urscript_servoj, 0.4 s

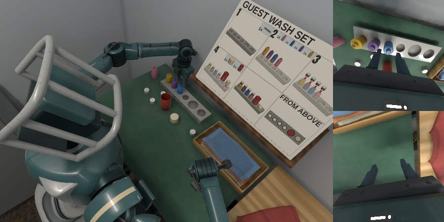R joints 112 78 -108 140 -93 84 -119, 328 -274 122, 17 0 -99, 0 -100 0, 64. L joints 90 22 -88 55 89 -92 33, 607 176 106, -1 0 -100, 0 -100 0, 39. Torso joints 281. Base. Camera 41 -383 939, 38 45 -81, 79 -61 4
servoj([1.9575, 1.3580, -1.8905, 2.4366, -1.6204, 1.4635, -2.0686]) # right
rq_move(106) # right
servoj([1.5714, 0.3759, -1.5376, 0.9541, 1.5590, -1.6010, 0.5731]) # left
rq_move(164) # left
set_torso([0.281])
set_base([0.000, 0.000, 0.0000])

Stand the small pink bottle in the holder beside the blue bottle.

servoj([1.5724, 0.4406, -1.5291, 1.0136, 1.5523, -1.6027, 0.5672]) # left
rq_move(157) # left
